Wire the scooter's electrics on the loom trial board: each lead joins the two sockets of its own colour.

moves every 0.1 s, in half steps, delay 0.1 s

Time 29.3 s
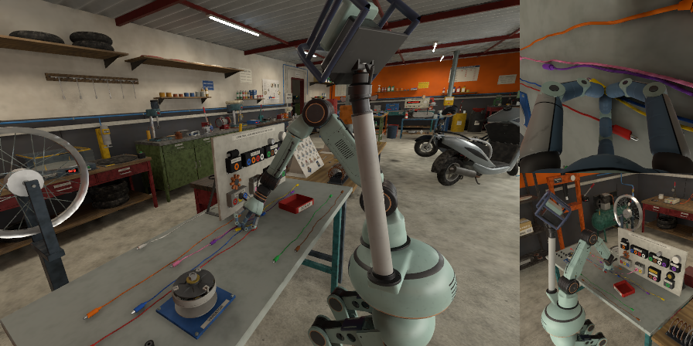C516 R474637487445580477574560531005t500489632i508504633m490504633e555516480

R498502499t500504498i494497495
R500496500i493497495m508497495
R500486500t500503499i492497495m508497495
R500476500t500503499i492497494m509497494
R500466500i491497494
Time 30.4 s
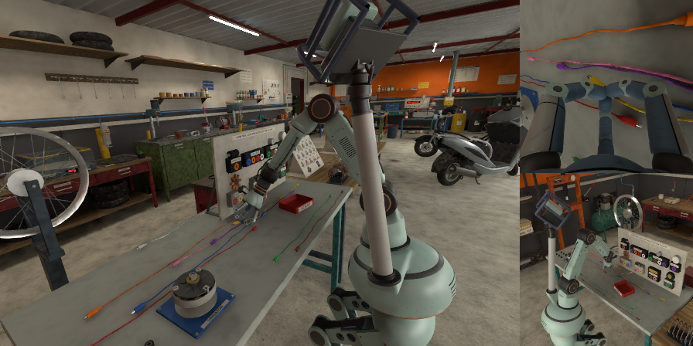C516 R473629487445580477574560531001t500492631i508503633m491503633e559512478

R536476481
R556462484500506500500
R564454501498514499500
R560456531496524501500t500504498i490496493m510496493
R551464557495530503500i489496492m511496492
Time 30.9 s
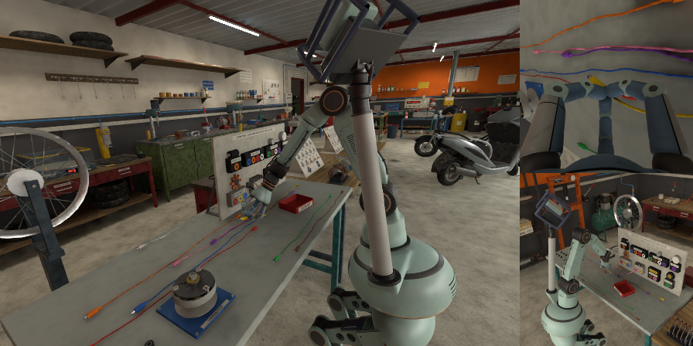C516 R486620485443580480576561525001t500492631i508503633m491503633e574504471

R538472575496534505500t500505497i488495491m512495491
R527476584496534505500t500506497
R523480591496534505500
R520484595496534505500i487495491
R519486596496534505500
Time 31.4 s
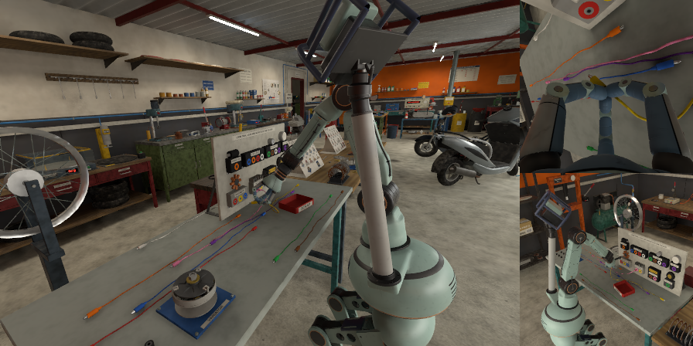C516 R495613511434576498575565495001t500493631i508503633m491503633e580502471

R521486597496534507500
R526490596496534507500i487494490m513494490
R529494593496534507500
R536500589496534505500
R547506585495534505500t500504497i488495492m512495492
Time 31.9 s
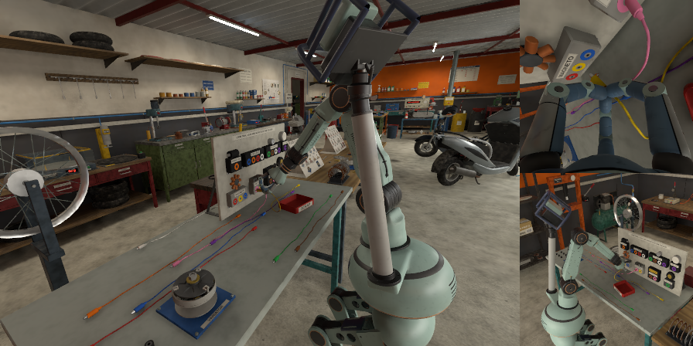C516 R501611535432572514567569471001t500493631i508503633m491503633e579503476

R557518572491532504500t500505497i487494491m513494491
R558528559489532501500t500506496i487494490m513494490
R536534559490528499500
R503532559492520500500i487495491m512495491
R479524548494512498500t500505497i488495492m511495492
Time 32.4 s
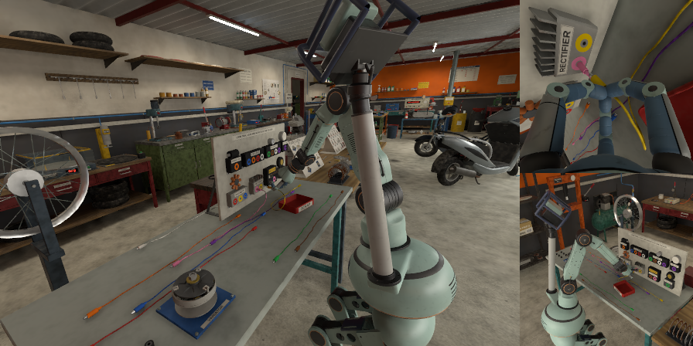C516 R513617554436573526554566448001t500493631i508503634m491503634e577507485

R469512531498506499500t500504498i489496493m510496493
R477504515
R491500504t500504497
hold
R500500500
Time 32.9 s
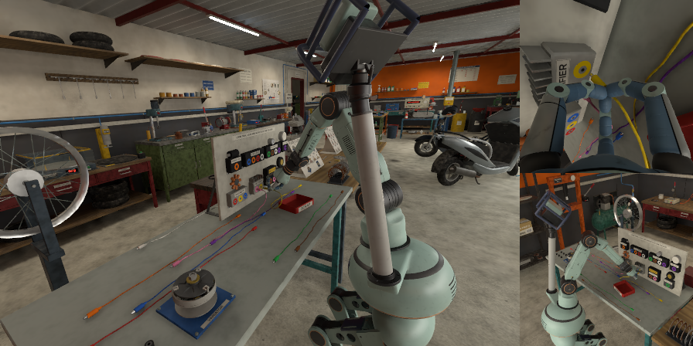C516 R508620560438573528552565445001t500493632i508503634m491503634e574510489

hold
hold
hold
hold
hold
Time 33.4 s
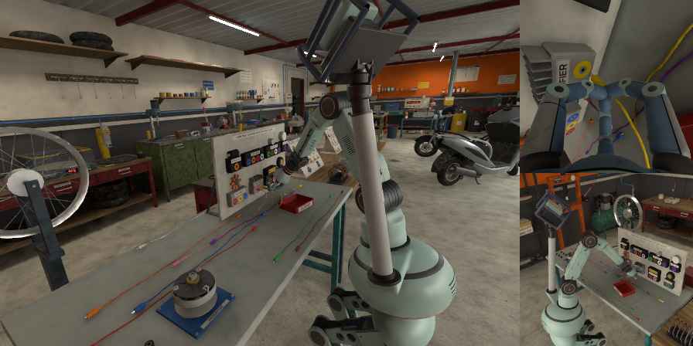C516 R508620560438573528552565445001t500493632i508503634m491503634e574510489

hold
hold
hold
R497500503503496503500
R495500505507494506500
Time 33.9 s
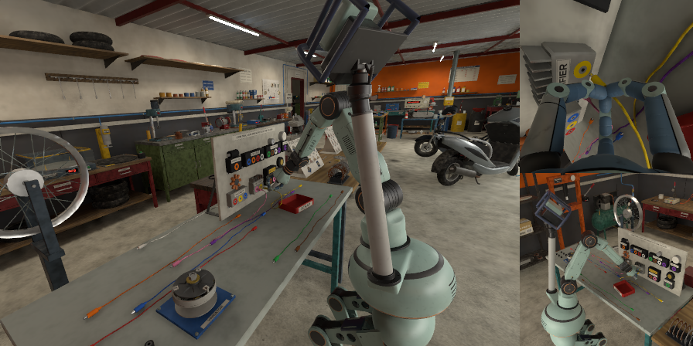C516 R508619560437573528552565445001t500493632i508503634m491503634e574510489

R494500507506492508500
R494498507504492507500
R492498506503496505500
R490500506
R490500506
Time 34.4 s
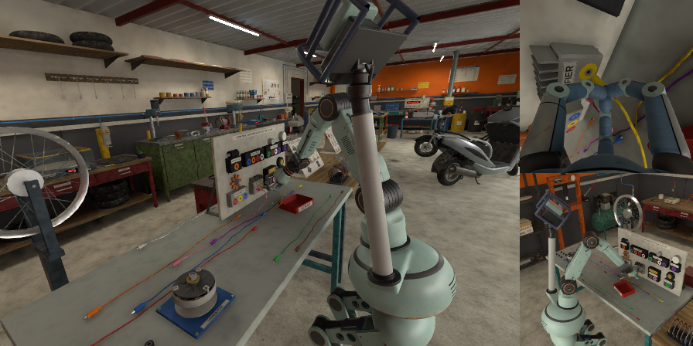C516 R506619562432568527551571451001t500493632i508503634m491503634e573512492

R490500506
R490500506
R488500507t500505497i488495492m512495492
R485498508t500506496i487494490m513494490
R485498510i486493489m514493489
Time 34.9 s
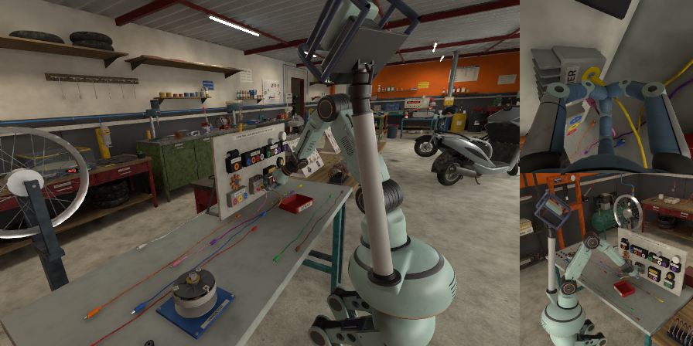C516 R504619563432568527551570451000t500494631i508504634m492504634e573512493

R483500510t500506496
R483502510
R480500511
R477500515
R477502515t500504497m514491490
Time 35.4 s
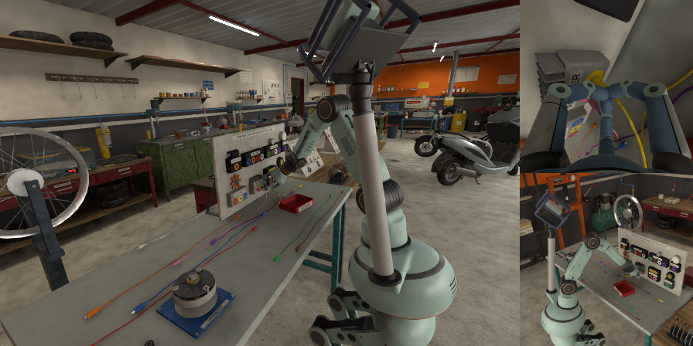C516 R502619564432568527551570451001t500496630i508506634m492506633e572513493

R475502516
R470504519
R495504503500500500500
hold
hold
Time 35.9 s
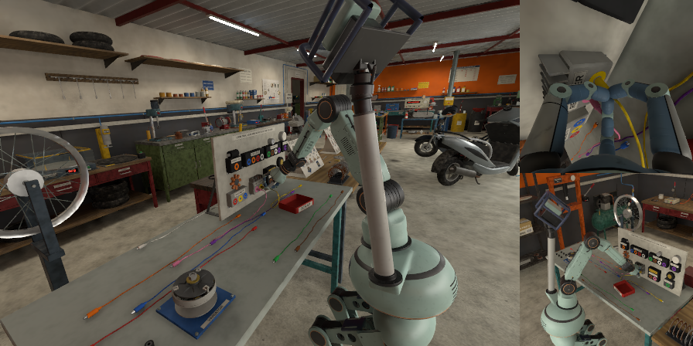C516 R502619564432569527551570451001t500495630i508505633m492506633e572513493

hold
hold
hold
R499504502
R505504497
R505504497502500501500
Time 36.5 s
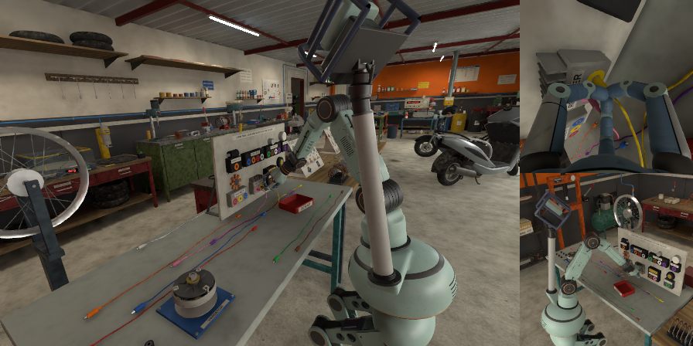C516 R503619563432568527551570451000t500494631i508504634m492504634e572512493

R502502499
Ri487494490m513494490
Rt500505497i488495491m512495491
Rt500506496i487494490m513494490
Ri486494489m514493489
hold
R500500500t500502497i491497492m509496492
Rt500494500i501502496m499502496
Rt500489502i507506499m493506499
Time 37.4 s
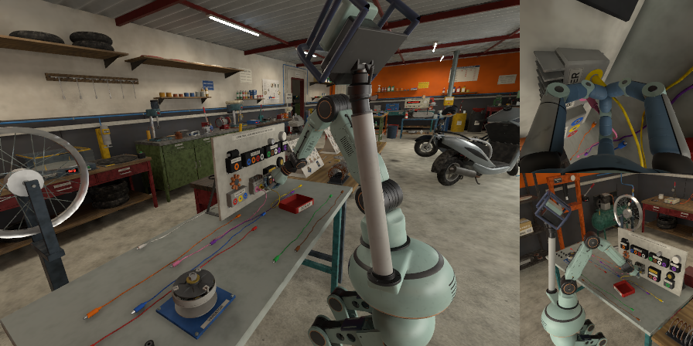C516 R503619563432568527551571451001t500492631i508503634m492503634e572512493

R505496497t500489503i508507500m491507500
R517490492t500493501i508506501
R527484491498502499500i504503500m497502500
R543478495499512498500i501501500
R558476501500522494500
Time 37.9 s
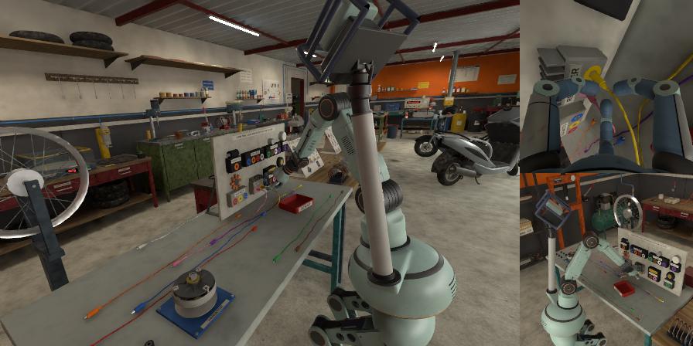C516 R507617562433569528551570450023t500481632i517510632m483510633e576509489

R561480511500528492500
R559488520500532492500
R553494525500536492500
R551494526500538492500
R548498528498536491500
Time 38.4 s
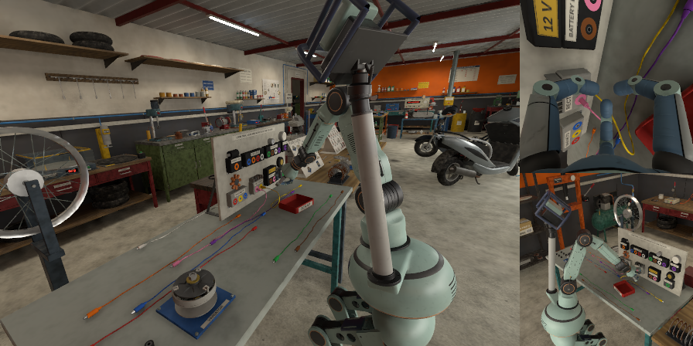C516 R525613568451573548537567435022t500481632i517510632m484510632e580505481

R545498531498536491500
R545498531500536494500
R544500531500536494500
R543500532498536493500
R539500531498536493500
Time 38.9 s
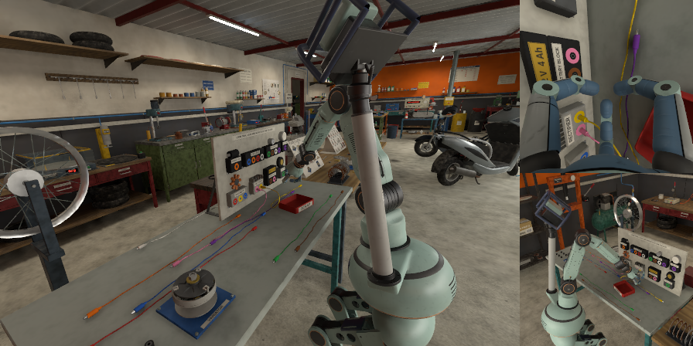C516 R537613576471576559519564426022t500481632i517510632m484510632e580505481

R541500532498536493500
R539502531498536493500
R538502535498536493500
R536502537497536495500
R534506536497536495500
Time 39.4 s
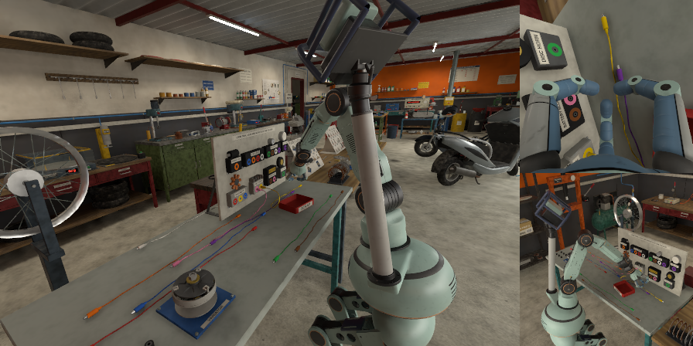C516 R549613585497578562497562422022t500481632i517510632m484510632e577508486

R534506536497536495500
R533508538497536497500
R529510539499536498500
R526516542499536498500
R518522546497536497500
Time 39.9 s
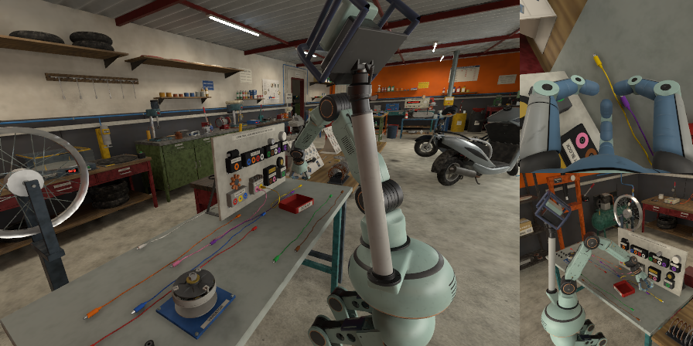C516 R558616595520580557472560425022t500481632i517510632m484510632e573515497

R503532551499532498500
R488542553500526500500
R477542546500514500500
R475532531
R483518516
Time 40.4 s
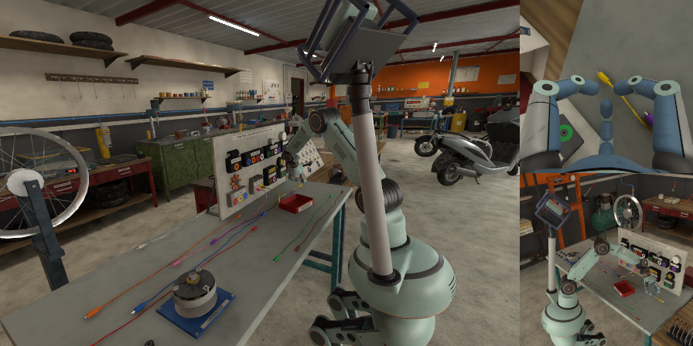C516 R557625608533580549456559432022t500481632i517510632m484510632e566528511

R495506505502500501500
hold
hold
R506512510
R511526520500502500500
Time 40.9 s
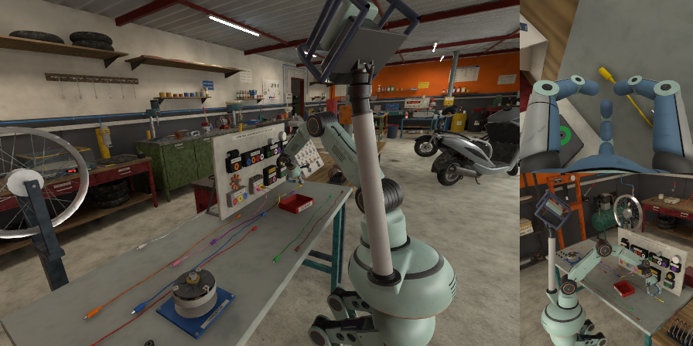C516 R555627609533580550456560433022t500481632i517510632m484510632e566530512

R513532522500504500500
R511530520
R509526513
R503522505
R500518500
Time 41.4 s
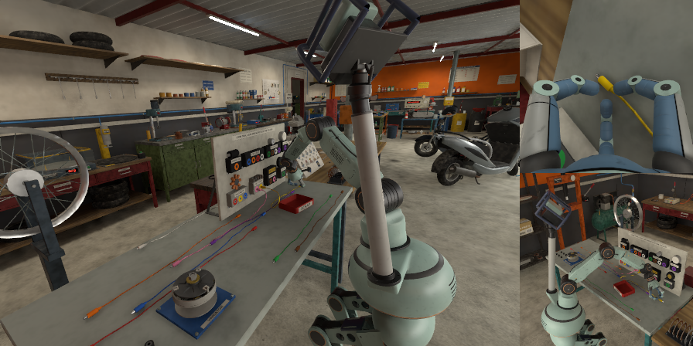C516 R558636614534580549455560434022t500481632i517510632m484510632e565536517

R498514499
hold
hold
hold
Rt500505500i496499500m504498500
R500504500502502501500
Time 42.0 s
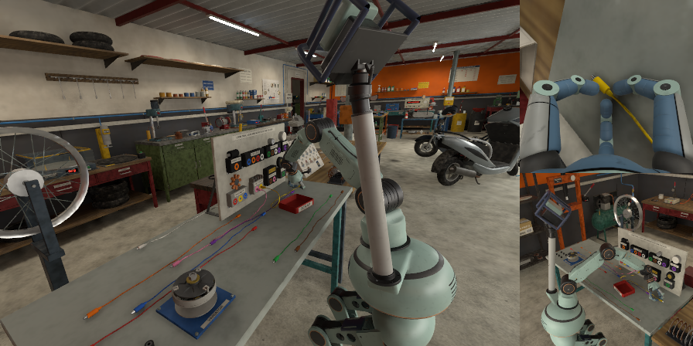C516 R558637614534580549455560434020t500482632i516508632m484509632e565536517

Rt500505500i496498500m504498500
R500506500t500504500i496499500m504498500
Rt500504500i496499500m504498500
Rt500504500i496499500m504498500
R501506502t500499500i496499500m504498500
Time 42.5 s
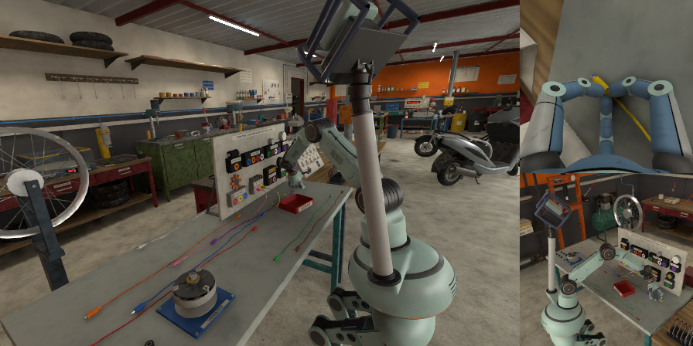C516 R558637614534580550454560434007t500489632i511505632m490505632e565536517

Ri496499500m504498500
Rt500501500i498500499m502499499
R500504500t500504498i495499497m505498496
R500500500t500505497i495499496m505498495
R500496500i494498496m506497495
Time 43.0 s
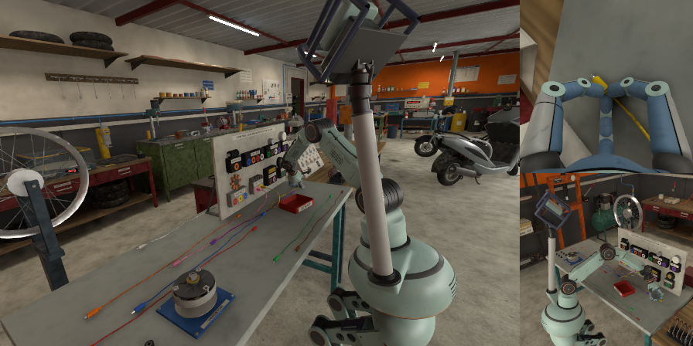C516 R558637614534580550454560434005t500489631i510504633m491504633e565536517

R500486500i493498495m507497494
R500476500t500502500i492497494m508496494
R500466500t500503499i492497494m508497494
R500466500i491497494m509496494
R500476500t500504498i490496493m510496493
